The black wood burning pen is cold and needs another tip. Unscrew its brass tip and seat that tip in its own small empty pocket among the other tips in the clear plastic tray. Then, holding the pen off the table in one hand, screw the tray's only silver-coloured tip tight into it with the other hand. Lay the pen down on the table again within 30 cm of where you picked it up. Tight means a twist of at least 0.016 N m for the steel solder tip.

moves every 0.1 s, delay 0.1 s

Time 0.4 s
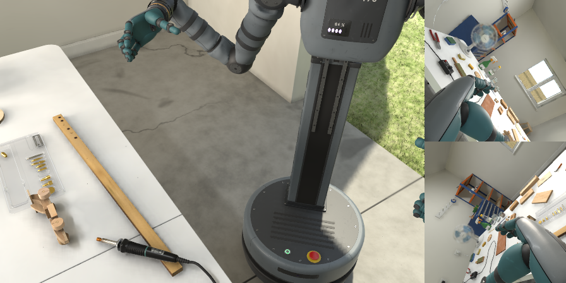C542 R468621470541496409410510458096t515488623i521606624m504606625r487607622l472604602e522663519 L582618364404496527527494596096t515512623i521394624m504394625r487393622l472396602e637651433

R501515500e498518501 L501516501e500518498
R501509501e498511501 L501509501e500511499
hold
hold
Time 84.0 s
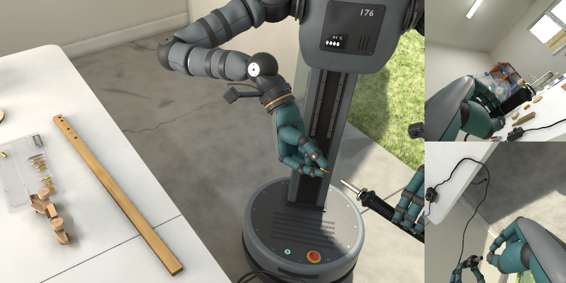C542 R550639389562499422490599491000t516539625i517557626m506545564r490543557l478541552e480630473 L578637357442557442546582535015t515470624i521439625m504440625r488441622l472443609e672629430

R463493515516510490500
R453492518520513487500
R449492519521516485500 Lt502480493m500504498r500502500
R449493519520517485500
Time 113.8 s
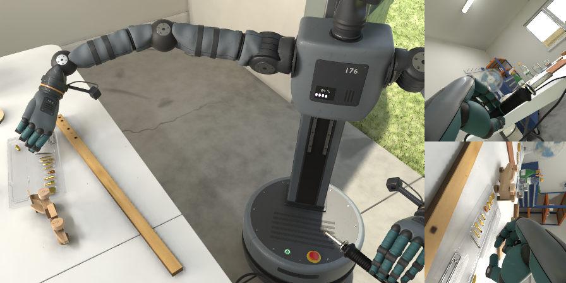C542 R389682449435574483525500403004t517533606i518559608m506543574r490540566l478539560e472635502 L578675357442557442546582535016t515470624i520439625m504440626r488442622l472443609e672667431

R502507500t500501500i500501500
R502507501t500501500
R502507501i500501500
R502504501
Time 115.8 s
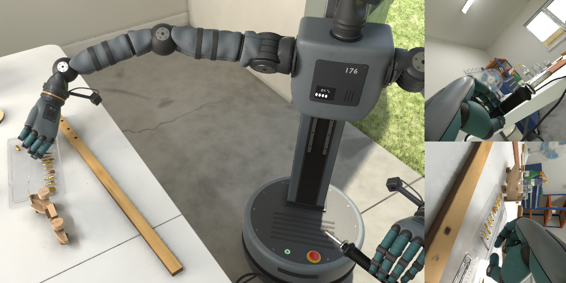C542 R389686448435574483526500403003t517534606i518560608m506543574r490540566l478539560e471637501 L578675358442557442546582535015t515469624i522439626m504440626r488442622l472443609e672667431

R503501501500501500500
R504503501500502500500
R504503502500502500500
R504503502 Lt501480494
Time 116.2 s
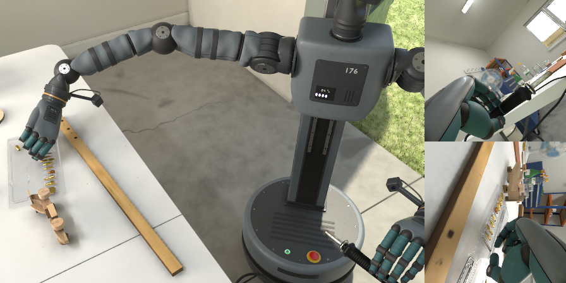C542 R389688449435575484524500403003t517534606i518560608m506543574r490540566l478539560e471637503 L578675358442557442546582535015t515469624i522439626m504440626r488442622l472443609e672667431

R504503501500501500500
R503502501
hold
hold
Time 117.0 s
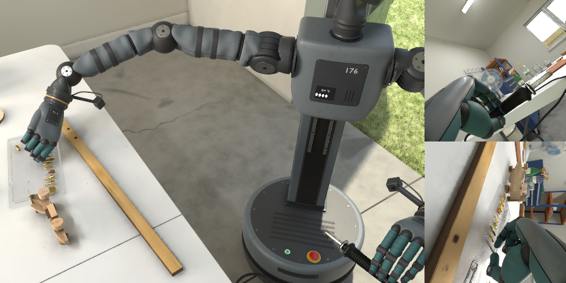C542 R390689448435575485523500403000t517537606i518558607m506543574r490540566l478539560e472637504 L578675358442557442546582535015t515470624i522439626m504440626r488442622l472443609e672667431

R502500502t500502500i500496500
Ri500496500
Rt500502500i500496500
Rt500503500i500496500
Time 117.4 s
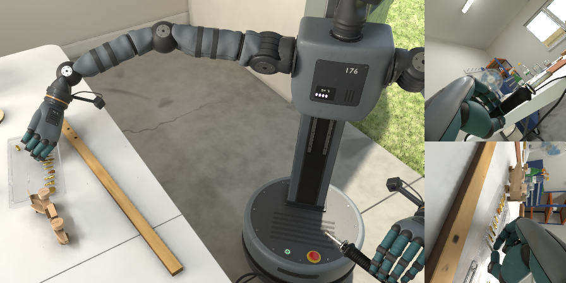C542 R390689448435575485523500403000t517539606i519554608m506543574r490540566l478539560e472637504 L578675358442557442546582535015t515470624i522439626m504440626r488442622l472443609e672667431

Rt500504500
Rt500499500i500499500
Rt501502498i501498498m500500499r500500499l501501499
Rt501504497i501496497m500500497r500500497l501501497
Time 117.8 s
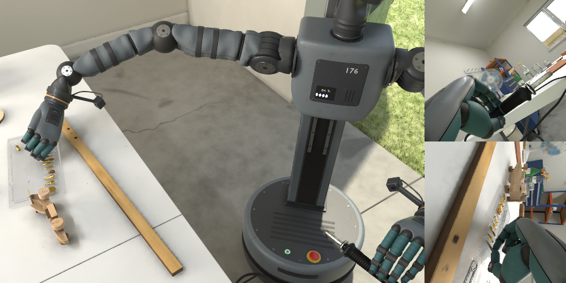C542 R390689448435575485523500403000t517539606i519553608m506543574r490540565l478539559e472637504 L578675358442557442546582535015t515470624i522439626m504440626r488442622l472443609e672667430

hold
Rm500500497r500500497l501500497
Rm500500497r500500497l501500498
Rm500500497l500500498
Rm500500497r500500497l500500498
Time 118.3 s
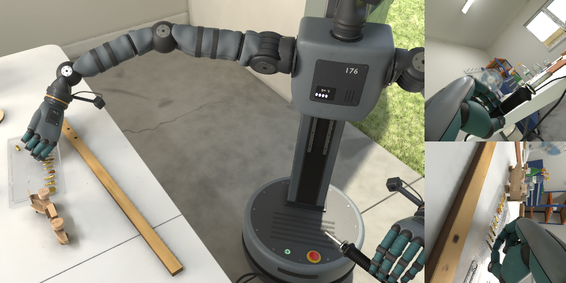C542 R390689449435575485523500403000t517539606i519554607m506543569r490540561l479540555e472637504 L578675358442557442546582535015t515470624i522439626m504440626r488442622l472443609e672667430

hold
R502499501m500500497r500501497l500501498
R502497501
R502495501m500500497r500501498l500501498
R502493501t500503498i500497499m500501498r500501499l500501499
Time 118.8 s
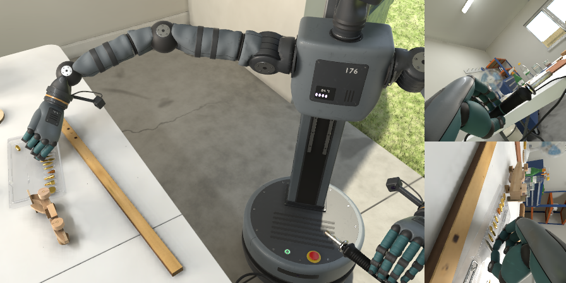C542 R390689449435575485523500403000t517539606i519554607m506543566r490541558l478541553e472636504 L578675358442558442546582535015t515470624i522439626m504440626r488442622l472443609e672667431

R502494501t500502499i500498500m500501500r500501500
R502496501m500500502r500500502l501500502
hold
Ri501497498m500500502r500500502
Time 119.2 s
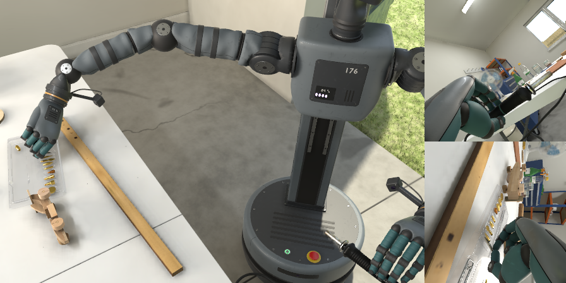C542 R390687449435575485523500403000t517539606i519553608m506544566r490541559l479541553e472636504 L578675358442557442546582535015t515470624i522439626m504440626r488442622l472443609e672667431

hold
R503498502500499500500
R505497504500497500500
R508497507500495499500
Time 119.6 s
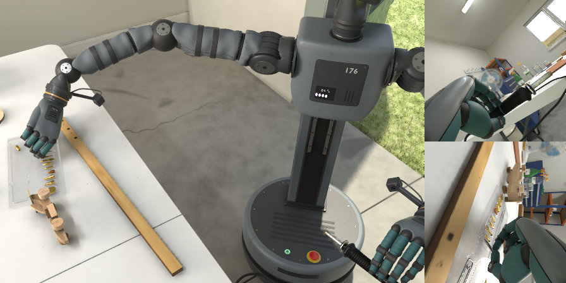C542 R390687449436575484525501403000t517539606i519553608m506544567r490542560l479541554e472635505 L578675357442558442546582535015t515470624i522439626m504440626r488442622l472443609e672667431

R511498510500493498500
R512499511500492497500m500500501r500500501l500499501
R511500510500492497500
R509501508501494498500
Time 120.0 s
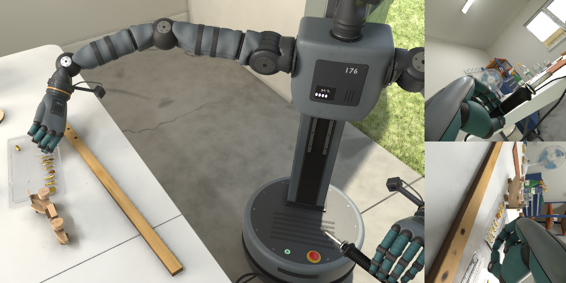C542 R394687453441577477536499407000t517539606i519553608m506544568r490542560l479540555e472637507 L578675358442557442546582535015t515470624i522439626m504440626r488442622l472443609e672667431

R506501506501496499500
R504502504
R503504502
hold
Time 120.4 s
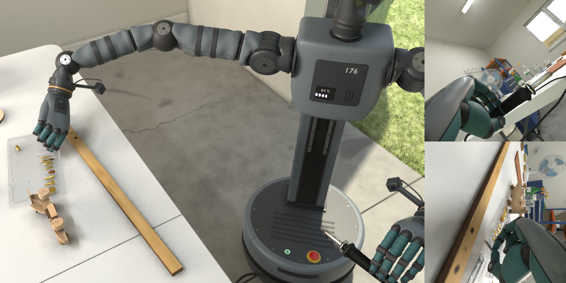C542 R396688454443578475539500408000t517539606i519553608m506544568r490542561l479540555e472638507 L578675358442557442546582535015t515470624i522439626m504440626r488442622l472443609e672667431

R502500501
Rt500501499i500499499
Rt500500499i500500501
Rt500499500i500501500
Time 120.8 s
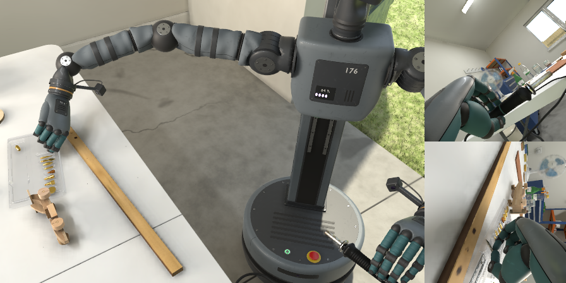C542 R396688454443578475539500408000t517539606i519553608m506544568r490542561l479540555e472638507 L578675358442557442546582535015t515470624i522439626m504440626r488442622l472443609e672667431

Rt500498500i500502500
Rt500494501i499507500m500500502r500500502l500500502
Rt500496501i499506500m500499504l500499502
Rt500497500m500499505l500499504
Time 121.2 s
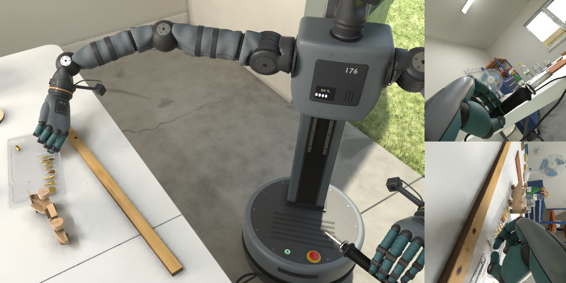C542 R396688454443578475539500408000t517536606i519558608m506544569r490541562l478540556e472638507 L578675358442557442546582535015t515470624i522439626m504440626r488442622l472443609e672667431

Rm500500504r500500502
R503497501
R503494501r499500502
R503489501
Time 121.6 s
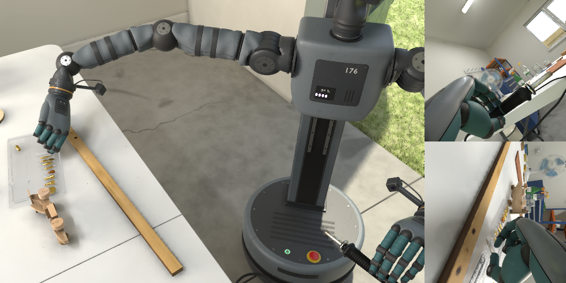C542 R396688454443578475539500408003t517534606i518560608m506544574r490541564l478539559e472637507 L578675358442557442546582535015t515470624i522439626m504440626r488442622l472443609e672667431

R505484502r500499501
R507480502r500499501
R507477503
R506481503
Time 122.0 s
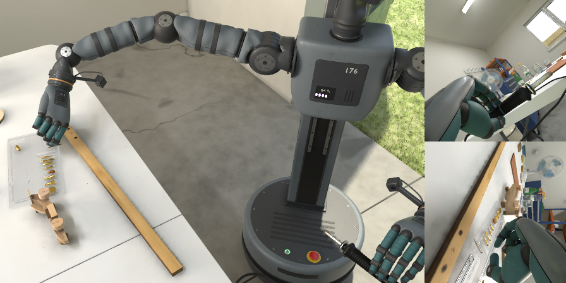C542 R397681454442578475539500408003t517534606i518560608m506544574r490541565l478539559e473632509 L578675358442557442546582535015t515470624i522439626m504440626r488442622l472443609e672667431

R504490503r500500501
hold
R502499501
hold
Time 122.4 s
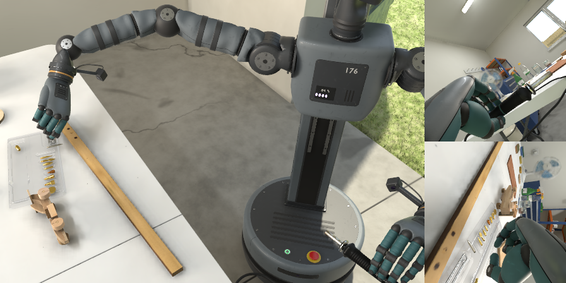C542 R398677455443578475539500408003t517534606i518560608m506544574r490540566l478539559e474629510 L578675358442558442546582535015t515470624i522439626m504440626r488442622l472443609e672667431

hold
Rt500499502i499502502
Rt501493508i498510511
Rt501480517i496527517
Rt502465516i497536513
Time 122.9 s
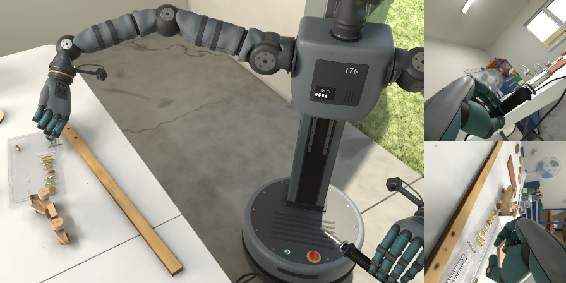C542 R398677455443578475539500408017t518526615i516572620m506544574r490540566l478539559e474628510 L578675358442557442546582535015t515470624i522439626m504440626r488442622l472443609e672667431

Rt500465509i500531504
Rt498475501i501517499
Rt497488498i501509498
Rt497495498i500504499
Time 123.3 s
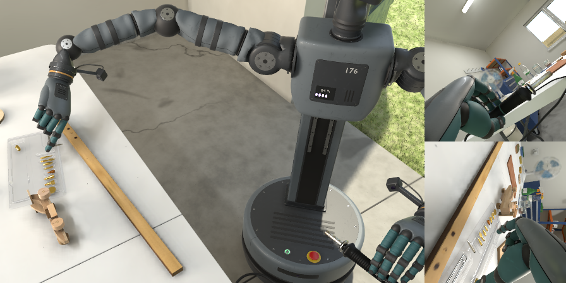C542 R398677455443578475539500408069t517490624i515604624m506544574r490540566l478539559e474628510 L578675358442557442546582535015t515470624i522439626m504440626r488442622l472443609e672667431

hold
R504499500499500502500t499508501i500489502
R508502502498501505500t500515502i500483502
R512505505498502506500t500517501i500484501e508491522
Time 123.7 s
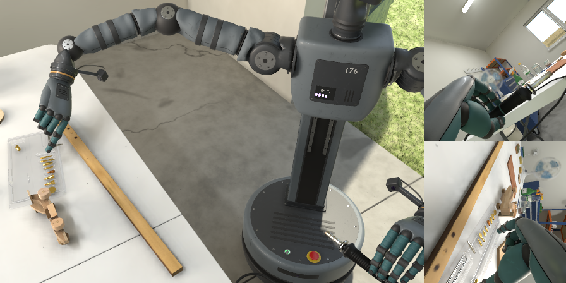C542 R399677455441577475539500408064t515493624i515599625m506544574r490540566l478539559e474628511 L578675357442558442546582535015t515470624i522439626m504440626r488442622l472443609e672667431

R513506507498503506500t500513500i500488500e509493523
R513506506498503506500t500511500i500489500
R511506505498502505500t500513500i500488500
R509506504499502504500t500513500i500488500
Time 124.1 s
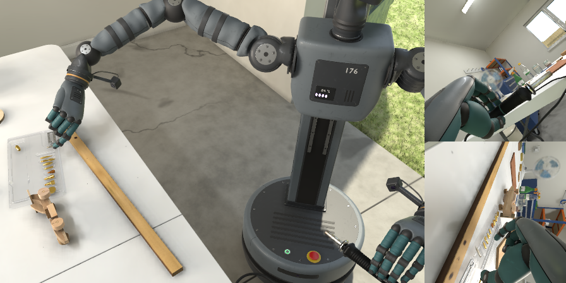C542 R404680457433570475535500406038t515510624i515582626m506544574r490540566l478539559e478624521 L578675358442557442546582535015t515470624i522439626m504440626r488442622l472443609e672667430

R506505503499502503500t500510500i500488500
R504504502t500509500i500488500
R502503501t500509500i500489500
R501504501t500510500i500494500
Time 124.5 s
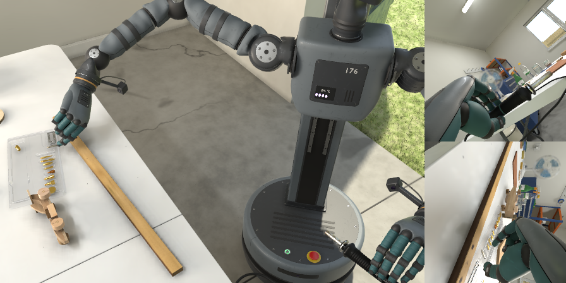C542 R405683458430567476533500406015t515525625i515565626m507544574r490540566l478539559e480624525 L578675358442557442546582535015t515470624i522439626m504440626r488442622l472443609e672667430

R500503500t500501499i500497499
R500503500t500505499i501492498m500500499r500500498l501500499
R501503500t500503500i500499500m500500501r500499500l501500500 Lt500480493i499510497m500506497
R501503501t500503500i500498500m499500500r500499500
